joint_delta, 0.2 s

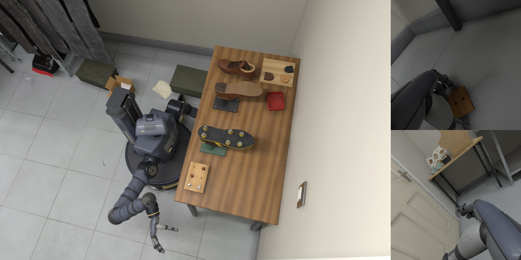R joints 36 103 16 115 -126 98 -47, 394 -559 794, 94 -19 -30, -22 -97 -6, 96, tips 15 -12 123, 21 106 124, 4 106 125, -13 107 122, -28 104 102. L joints -6 27 -5 91 -8 -66 74, 439 432 15, 5 -3 -100, -53 -85 0, 46, tips 15 -3 124, 15 -85 125, 6 -44 73, -10 -40 64, -21 -39 58. Torso joints 60. Base. Camera 646 -564 2378, -20 35 -92, 93 36 -7

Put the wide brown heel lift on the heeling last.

R501499499501499501500500i500500500m500500500r500500500 L589487429440449359451502t500500500i500495500m500500502r500500501l500500501 B500500500
